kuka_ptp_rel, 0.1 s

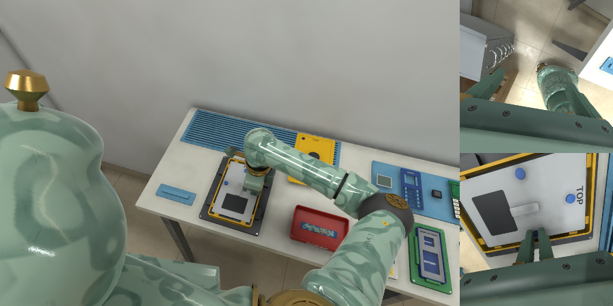R joints 71 40 -80 105 103 -107 17, 453 -177 33, -1 0 -100, 98 -18 -1, 9. L joints 98 73 -97 125 118 -102 84, 388 323 132, 0 0 -100, 0 -100 0, 110. Torso joints 315. Base. Camera 64 -167 751, 58 9 -81, 14 -99 -1

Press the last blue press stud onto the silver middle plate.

R: PTP_REL {A1 -0.57, A2 -0.08, A3 0.00, A4 -0.33, A5 -0.73, A6 0.47, A7 -0.44}
R: GRIP(0.4)
L: PTP_REL {A1 -0.01, A2 -0.05, A3 0.00, A4 -0.07, A5 0.01, A6 0.00, A7 -0.03}
